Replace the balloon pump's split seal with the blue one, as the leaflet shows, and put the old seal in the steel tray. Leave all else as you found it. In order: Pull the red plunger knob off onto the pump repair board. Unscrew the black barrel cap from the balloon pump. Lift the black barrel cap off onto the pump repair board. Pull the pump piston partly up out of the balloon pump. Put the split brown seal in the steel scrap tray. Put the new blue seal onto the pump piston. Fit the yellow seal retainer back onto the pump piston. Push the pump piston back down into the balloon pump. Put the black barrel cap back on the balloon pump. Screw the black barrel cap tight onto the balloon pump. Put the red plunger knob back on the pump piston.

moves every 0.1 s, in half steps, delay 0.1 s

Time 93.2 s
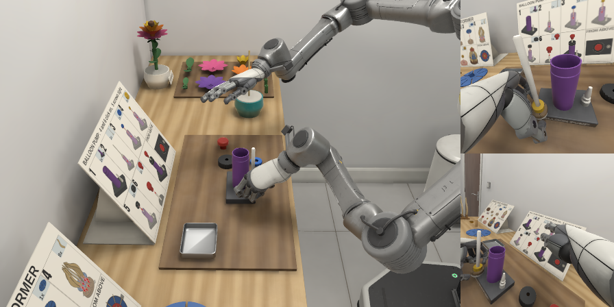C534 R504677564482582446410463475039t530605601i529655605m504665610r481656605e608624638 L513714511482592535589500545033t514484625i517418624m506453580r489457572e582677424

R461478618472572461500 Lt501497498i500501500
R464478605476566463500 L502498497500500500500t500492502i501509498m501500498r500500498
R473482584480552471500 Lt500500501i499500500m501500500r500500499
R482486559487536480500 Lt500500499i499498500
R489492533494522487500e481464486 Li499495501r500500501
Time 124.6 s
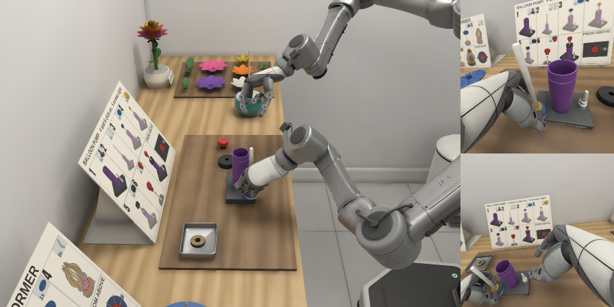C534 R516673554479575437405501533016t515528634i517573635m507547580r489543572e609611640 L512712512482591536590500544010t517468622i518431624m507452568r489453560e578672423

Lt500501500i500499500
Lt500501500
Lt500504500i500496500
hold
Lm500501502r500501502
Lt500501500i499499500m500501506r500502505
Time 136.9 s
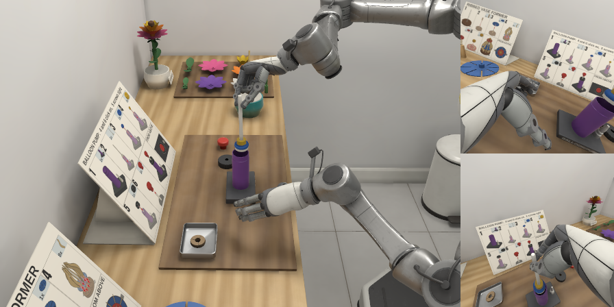C534 R507650526457577452426500567000t517541634i517562635m507549568r489546561e584618613 L516701488461564566586500551104t509510633i525388635m506387635r489387631e602677393

R502500501t501513495 Lt501495501i500505501m500502500r500502500
R498508503t501513495 Lt501492501i500508501m500505500r500505500
R497514505t501513496 Lt502489501i500511501m500509500r500508500
R500518504t501513496 Lt502489500i500511500m500510500r500510500
R501522503t501513496 Lt502491500i500509500m500511500r500511500
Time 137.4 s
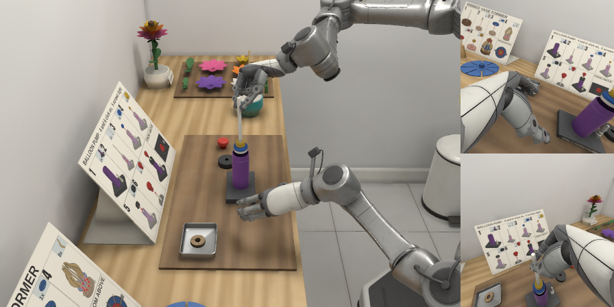C534 R506652526457577452426500567000t517541634i517562635m507549568r489546561e585620613 L516701488461564566586500551088t510500634i524398636m506394635r489394631e602677393

R502524501t501514495 Lt501497500i500504500m500505500r500505500
R502524501t501514495 Lt500497500i500503500m500505500r500505500
R502528501t501514495e500516496 L499496513502502501500t500497500i501500500m501500500r500504500
R502534501t501513495e502518497 L495494527505506503500t500491500i500503500m500502500
R504548500t501513495e503530495 L492492535507508504500t500499500i500501500m500502500r500501500
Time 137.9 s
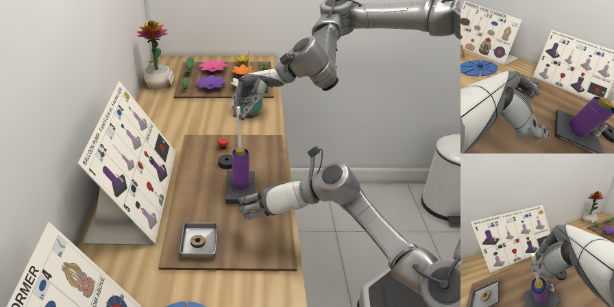C534 R506660527457577452426500567000t517541634i517562635m507549568r489546561e585624613 L516701490461563567587500550073t512493634i525405636m507402635r489404631e602678394

R504558500t501513495e504538493 L493492538507508504500t500497500i500503500
R502562501t501513496e506540494 L493492538508508503500t499504500i500499500m500502500
R503562502t501513496e507540493 L493490538508508503500
R503554502t501513496e507536493 L492492535507508504500
R503544502t501514495e506530494 L492492535507508504500
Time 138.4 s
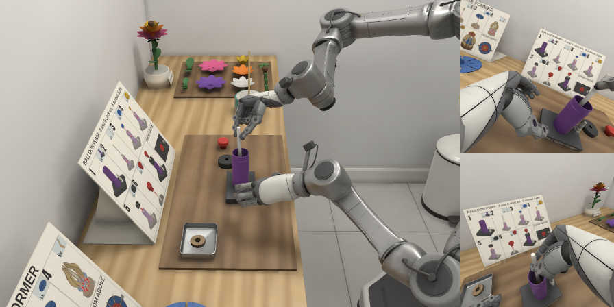C534 R506676527457577452426500567000t517541634i517562635m507549568r489546561e587633612 L513699501465557574590500543071t512492634i525406636m506405635r489404631e599679399

R502534501t501514495e504524493 L493492538507508504500
R502524501t501514495e503516495 L493492538507508504500
R503510499t501513495 L493494533508506503500
R504506500t501510497i502490497 L496496526508506503500
Rt500503499i500496499 L498496515
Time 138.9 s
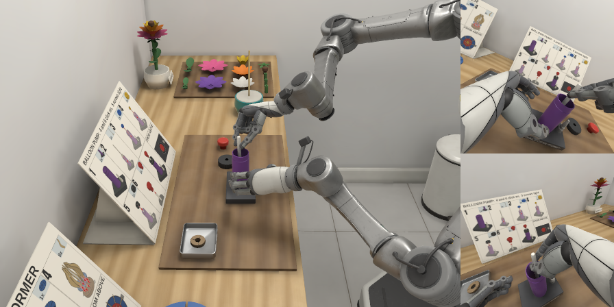C534 R506682527457576452426500567000t517541634i517562635m507549568r489546561e588638611 L511697511469551580593500537071t511493634i525405636m506405635r489404631e597681405

Rt500499500i500501500
hold
Ri500501500
Rt500499500i500501500
Rt500497500i500503500
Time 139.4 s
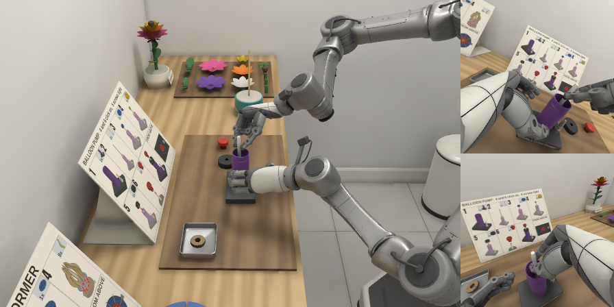C534 R506683527457577452426500567000t517539634i517563636m507549568r489546561e588639611 L511697512469550581593500536071t511493634i525405636m506405635r489404631e596682406

Rt499492500i499507500m500499503r500499503
Rt498490500i499510500m500499505r500499506
Rm500499509r500499506
Rt499495500r500499506
Ri500501500r500499505
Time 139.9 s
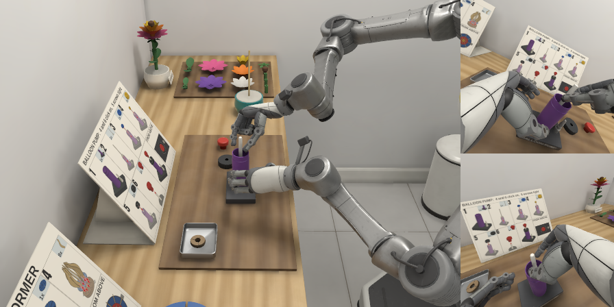C534 R506683527457577452426500567015t515529634i516574636m507547574r489545566e588639611 L511697512469550581593500536071t511493634i525405636m506405635r489404631e597682406

Rm499500502r500499504
Rm499500502
R503496502m500500502
R507482507m500500502
R515466514m500500502
R520452520
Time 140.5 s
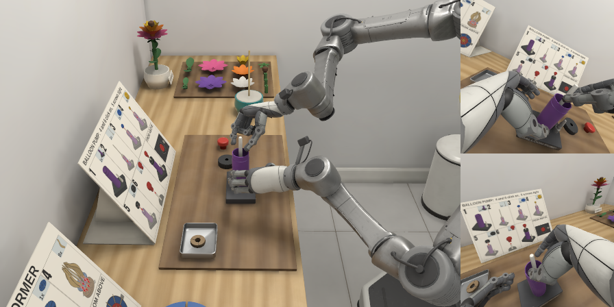C534 R506682527457577452426500567017t515528634i516574636m507547579r489544571e588638612 L511697512469550581593500536071t511493634i525405636m506405635r489404631e597682406

R522444526e508466529
R519454522e506466525
R515468514
R508484505
hold
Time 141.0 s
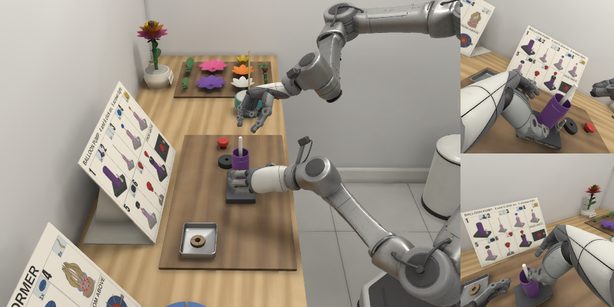C534 R511671532457576452426500567017t515528634i516574636m507547580r489544571e591631619 L511697512469550581593500536071t511493634i525405636m506405635r489404631e596682406

hold
hold
Rt500499500i500501500m500500501
Rt498491502i501511502m499501510
Rt496478502i502520502m498515537
Rt495470500i505529500m498539551
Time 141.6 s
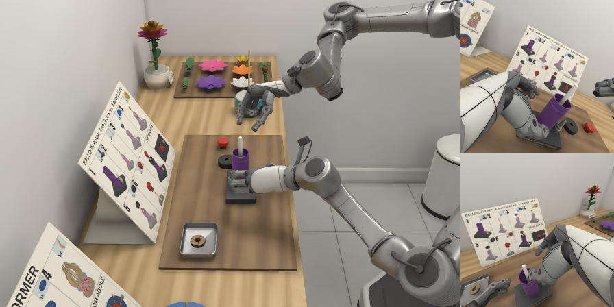C534 R511670533457577452426500567024t514523635i517581637m506547586r489544571e591630619 L511697512469550581593500536071t511493634i525405636m506405635r489404631e596682406

R502498501t496471497i508527497m499562542
Ri507518497m502546520
Rm502531503
hold
hold
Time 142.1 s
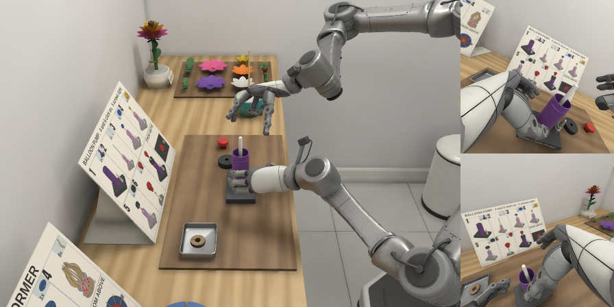C534 R511670533457577452426500567103t509491633i525612635m506608635r489544571e591630619 L511697512469550581593500536071t511493634i525405636m506405635r489404631e596682406

hold
R490498520t501505501i500494501m500495501 L497506512t500498500i500503500m500503500r500503500
R476498542t501509501i500491501m500491501 L492512524t500496500i500502500m500501500
R461498565t502511500i500489500m500488500e520486529 L488516530t501487500i500506500m500504500r500503500
R452502581502496501500t502510500i500489500m500489500e524480534 L488518535t500499500i500501500m500502500
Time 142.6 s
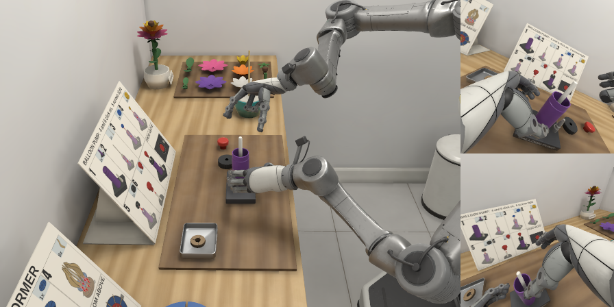C534 R507670538457577452425500567092t510497634i525605636m506606636r489544571e592630621 L509699515469550581593500536067t512490634i525407636m506407635r489407631e596683409

R449518581512478500500t502509500i500490500m500489500e525478535 L489520536t500495500i500504500m500503500
R455536571522458502500t500504500i500498500m500497500e523478531 L489520533t499505500i500499500m501500500
R467550548531440503500t501516500i500493500m500493499r500500498e513474520 L490516527i500499500m500499500
R481560526537428502500t500501500i500499500m500498500r500500501e496470502 L493512522499500502500t500500499i500501500m500502500r500502500
R490564508539424501500t500503500i500498500m500497500r500500501e481462486 L498506511t501496500i500504500m500505500r500505500
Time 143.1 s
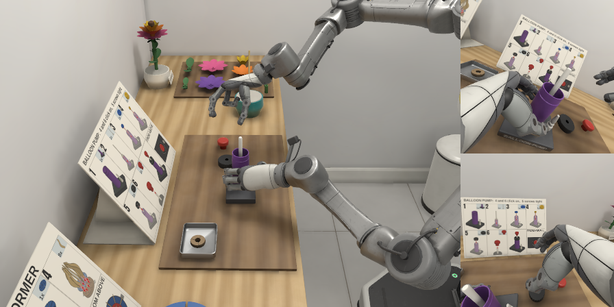C534 R496680556474585455407490535065t512512634i525593636m506593635r489544570e598623629 L506704524469550581593500536063t512489634i525409636m507408635r489408631e594686419

R496564500540424504500t499496500e461448464 L501500503t501496500m500505500
R497564493540422504500e446436443 Lt501495500i500505500m500505500r500505500e494496501
R501564491539422501500 Li500505500m500505500r500505500
R500564493539426501500 Lt501496500i500505500m500505500r500505500
R498554496538430503500m500501500 Lt501497500i500505500m500505500r500505500
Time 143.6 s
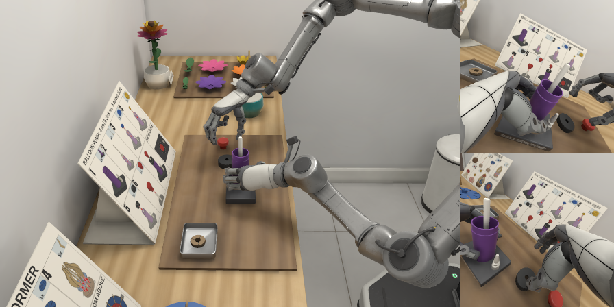C534 R496699556497598479409489460067t512510634i525593636m506592635r489544572e587609618 L506705525469550581593501536050t513482634i525416636m507416635r489415631e594686421

R499542497529446502500 Lt501496500i500506500m500505500r500505500
R502526497521462501500 Li500506500m500505500r500505500
R506514499512480500500 Lt500501500i500506500m500501500r500505500
Lt500494499i500504499m500502499r500506500
Lt501480496i499510497m500506498
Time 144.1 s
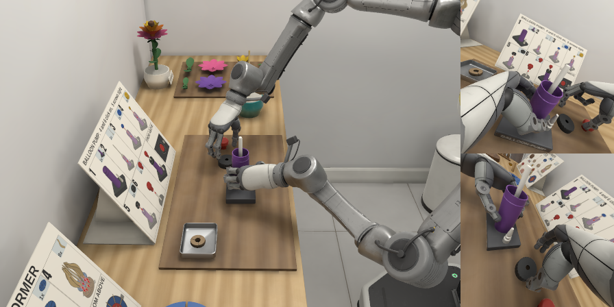C534 R495708557500600499430499428067t512510634i525593636m506593635r489544572e576602598 L505705525469550581593500536044t513481634i525423636m507420636r489422631e594686421

Lt503467491i498517495m500510497r500504499
Lt503464490i498519495m499511497r500506498
Lt503465489i498520494m499512496
R504498498 Lt503465489
Lt503465489m500512497r500505499
R504498498 Lt503466489
Lt503465489
